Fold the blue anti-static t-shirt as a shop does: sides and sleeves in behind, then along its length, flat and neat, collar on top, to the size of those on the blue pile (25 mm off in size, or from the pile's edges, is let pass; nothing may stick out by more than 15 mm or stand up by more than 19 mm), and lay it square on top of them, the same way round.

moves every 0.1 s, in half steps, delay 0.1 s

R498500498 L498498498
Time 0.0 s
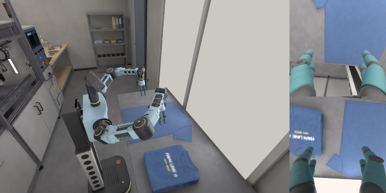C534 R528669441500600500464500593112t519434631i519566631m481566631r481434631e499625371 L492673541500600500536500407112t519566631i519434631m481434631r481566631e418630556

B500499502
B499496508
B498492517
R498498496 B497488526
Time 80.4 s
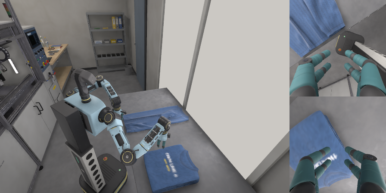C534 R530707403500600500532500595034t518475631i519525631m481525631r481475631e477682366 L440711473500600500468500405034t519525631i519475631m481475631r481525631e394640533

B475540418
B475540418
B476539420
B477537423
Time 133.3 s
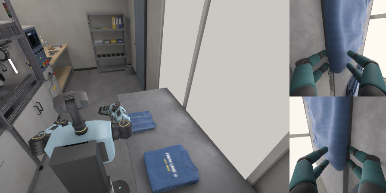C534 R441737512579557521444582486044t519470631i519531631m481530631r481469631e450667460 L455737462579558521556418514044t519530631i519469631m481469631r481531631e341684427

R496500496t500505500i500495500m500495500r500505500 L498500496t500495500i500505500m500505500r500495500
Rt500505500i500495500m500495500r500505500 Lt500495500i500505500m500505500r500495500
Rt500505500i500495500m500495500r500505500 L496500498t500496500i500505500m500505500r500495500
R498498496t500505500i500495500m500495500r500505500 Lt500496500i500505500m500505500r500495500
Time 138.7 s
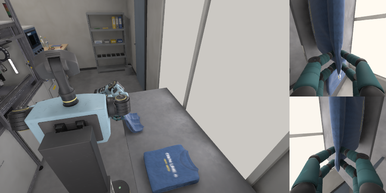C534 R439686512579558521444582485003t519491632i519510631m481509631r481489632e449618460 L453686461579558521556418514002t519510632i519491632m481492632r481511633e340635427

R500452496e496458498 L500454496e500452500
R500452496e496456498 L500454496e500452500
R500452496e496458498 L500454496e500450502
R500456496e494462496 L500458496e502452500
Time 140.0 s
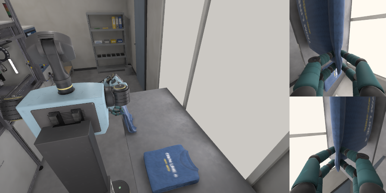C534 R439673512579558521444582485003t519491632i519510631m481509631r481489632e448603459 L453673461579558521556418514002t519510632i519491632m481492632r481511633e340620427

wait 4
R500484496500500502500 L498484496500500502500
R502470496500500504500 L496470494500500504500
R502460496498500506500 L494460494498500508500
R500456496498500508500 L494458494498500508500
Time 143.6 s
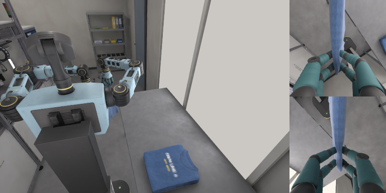C534 R422635503500600501411499545003t518492631i519512632m481511632r481492630e487579461 L398635456500600501589500455001t519507631i519490632m481490633r481509632e327576428

R478492499511536517500 L422494538511538517500
R480494499511536515500 L426494540511536517500
R482494501511534513500 L432496541511534515500e475490483
R484494501511534513500i500458468r500538471 L436496543513534513500
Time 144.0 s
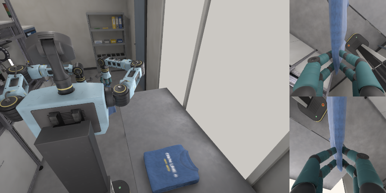C534 R418634503491599509424488563003t517492631i519512632m481512633r481492630e489579460 L384634463491599508576512437001t519507630i519490632m481490633r481509631e321575425

R484494503511534511500 L440496545513534511500t499473482i500543466
R484496505511532511500 L444496547513532511500
R482496507512532509500e496494500 L446494551512532509500
R482496507512532509500e494492500 L449494553512532509500
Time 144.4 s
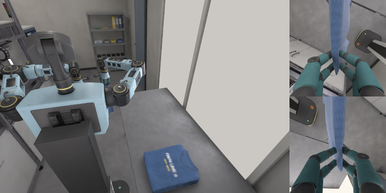C534 R415633505487598517439478576003t517493631i519512632m481512633r481493630e490579460 L374633472487598517561521424001t519506630i519489633m481490633r481509631e317574422

R482496507510532507500e488492503 L451496554512530507500
R482496509510530506500 L453496556512530507500
R482496509510528506500 L457496556512528505500
R485496511510528506500 L461498556510528506500
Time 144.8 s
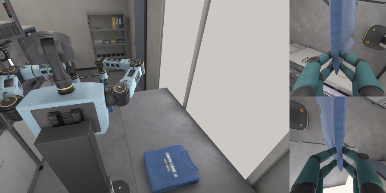C534 R412633507487596526455471584003t517493631i519512632m481512633r481493630e489578460 L365633482486596526545529416001t519506630i519489633m481490633r481509631e314575420

R485498511510528506500 L465498556510528504500
R487498511510526504500 L467498556510526504500
R487498511508524504500 L471496554510524504500
R487498511508522502500 L474496549508522502500
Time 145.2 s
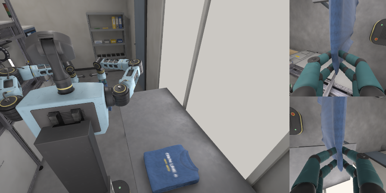C534 R409633509489594533470465589003t517493631i519512632m481512633r481493630e486577461 L359633493489594533530534411001t519506630i519489633m481490633r481509631e312576419

R490498506506516502500 L484498533506516502500t500474483
L493498514
hold
hold
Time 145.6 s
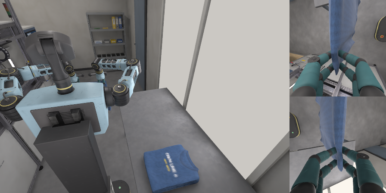C534 R407633511491593537477462590003t517493631i519512632m481512633r481493630e483577461 L356633499491593536522537410001t519506630i519489633m481490633r481509631e312577419

hold
hold
hold
Li500544465
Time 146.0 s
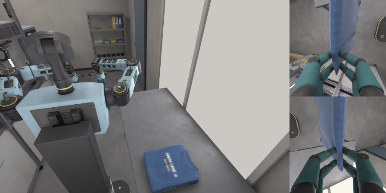C534 R407632511491592537478462590003t517493631i519512632m481512633r481493630e483577461 L356632498491593536522537410001t519506629i519489633m481490633r481509631e312577419

hold
hold
hold
hold
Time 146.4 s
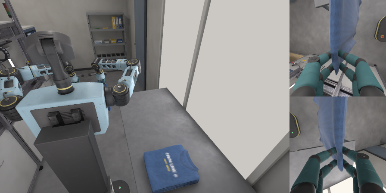C534 R407633511491593537477462590003t517493631i519512632m481512633r481493630e483577461 L356633498491593536522537410001t519506629i519489633m481490633r481509631e312577419

hold
hold
hold
hold
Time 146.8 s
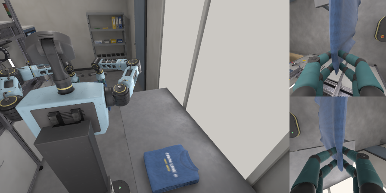C534 R407633511491593537477462590003t517493631i519512632m481512633r481493630e483577461 L356633498491593536522537410001t519506629i519489633m481490633r481509631e312577419

hold
hold
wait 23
B500500496
B499500490
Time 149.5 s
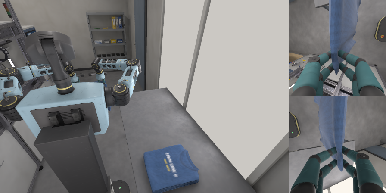C534 R407633511491593537478462590003t517493631i519512632m481512633r481493630e483577461 L356633499491593536522537410001t519506629i519489633m481490633r481509631e312577419

B498499483
B497499477
B496499470
B496499464
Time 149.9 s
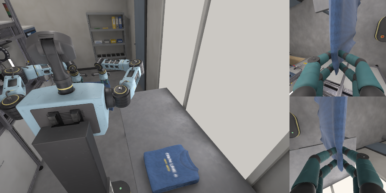C534 R416633511494593537483462591003t517493631i519512632m481512633r481493630e488577457 L364633501493593537517537409001t519506629i519489633m481490633r481509631e315577423

B496499458
R502498498 B495499452
B494499447
B493499442
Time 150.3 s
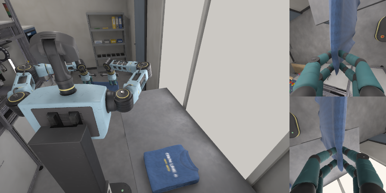C534 R437633507499593538495462592003t517493631i519512632m481512633r481493630e500577446 L384633505498593537505537407001t519506629i519489633m481490633r481509631e324577434

B493499437
B492499433
B492499429
B491498425
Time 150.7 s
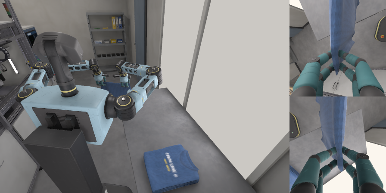C534 R466632497506593538513462592003t517493631i519512632m481512633r481493630e515577426 L413633505505593537487537408001t519506629i519489633m481490633r481509631e340577447

B491498422
B491499420
L500498496 B491499419
B491498417
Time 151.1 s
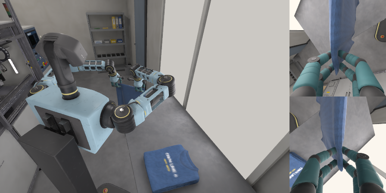C534 R498633478515593535535462586003t517493631i519512632m481512633r481493630e528577397 L449633498514593535465537414000t519506629i519489633m481490633r481509631e363577459

B491498416
B490499416
B490499416
R496498496500502500500 B491498417
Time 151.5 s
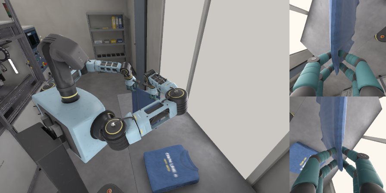C534 R525633450523593530555462574003t517493631i519512632m481512633r481493630e534577364 L483633482522593530444537426001t519506629i519489633m481490633r481509631e390577465

B491498418
B491499420
R498498498 B491499422
B491498425
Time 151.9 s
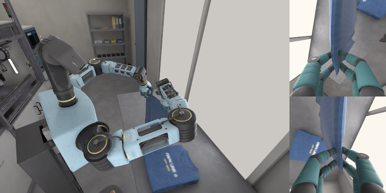C534 R544633417530593523572462558003t517493631i519512632m481512633r481493630e532577331 L512633458529593524428537442001t519506629i519489633m481490633r481509631e418577465

B492498429
B492499433
B493499436
B493499441
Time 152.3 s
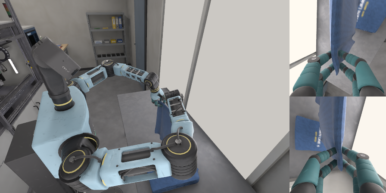C534 R554632385534593517583462541003t517493631i519512632m481512633r481493630e523577303 L530633432533593517417537458001t519506629i519489633m481490633r481509631e441577459

B494499446
B495499452
B495499458
B496499463
